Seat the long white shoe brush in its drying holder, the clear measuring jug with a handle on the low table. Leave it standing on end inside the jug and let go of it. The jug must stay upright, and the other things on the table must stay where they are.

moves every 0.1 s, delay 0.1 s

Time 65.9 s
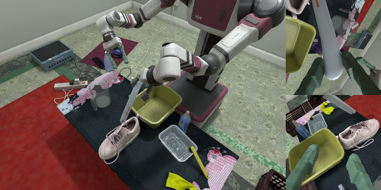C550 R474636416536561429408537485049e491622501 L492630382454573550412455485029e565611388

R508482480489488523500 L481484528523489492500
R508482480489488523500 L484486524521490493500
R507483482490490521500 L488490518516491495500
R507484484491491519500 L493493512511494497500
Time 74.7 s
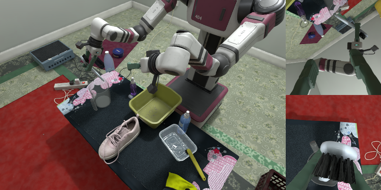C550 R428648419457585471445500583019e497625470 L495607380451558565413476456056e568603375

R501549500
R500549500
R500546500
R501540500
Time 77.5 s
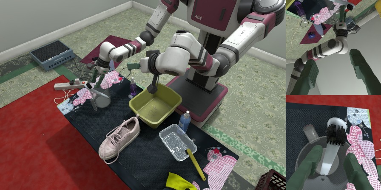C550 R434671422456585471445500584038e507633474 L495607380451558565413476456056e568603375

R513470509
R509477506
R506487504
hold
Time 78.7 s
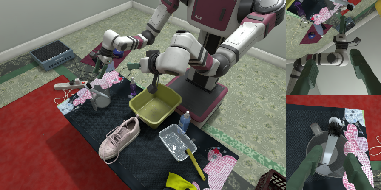C550 R438661425456585471445500583038e507634477 L495607380451558565413476456056e568603375

hold
hold
hold
hold
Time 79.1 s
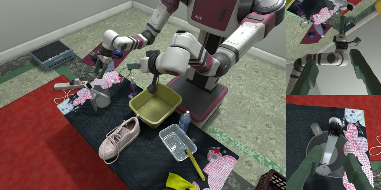C550 R438661425456585471445500583038e507634477 L495607380451558565413476456056e568603375

hold
hold
hold
hold
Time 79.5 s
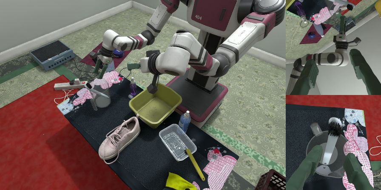C550 R438661425456585471445500583038e507634477 L495607380451558565413476456056e568603375

done
